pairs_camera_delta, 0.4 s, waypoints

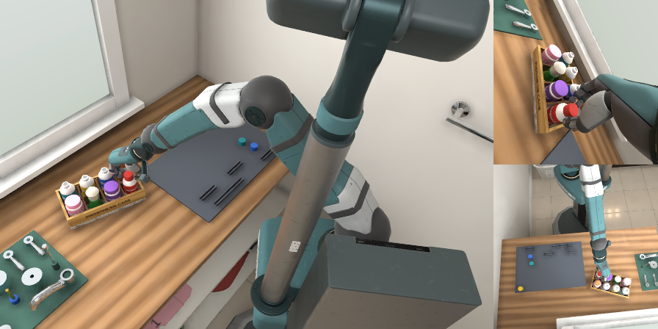R -347 29 1136, -5 53 85, -96 -25 9, 32, tips 15 23 124, 24 70 126, 6 70 126. Base. Camera 1013, 11 -66 -75

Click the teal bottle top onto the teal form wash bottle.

position x=+10 y=-20 z=-14 grip=+6 thumb thumb_x=+0 thumb_y=-3 thumb_z=+0 index index_x=+0 index_y=+3 index_z=+0 middle middle_x=+1 middle_y=+3 middle_z=+0 | base forward=+0 left=+0 turn_left=+0.0
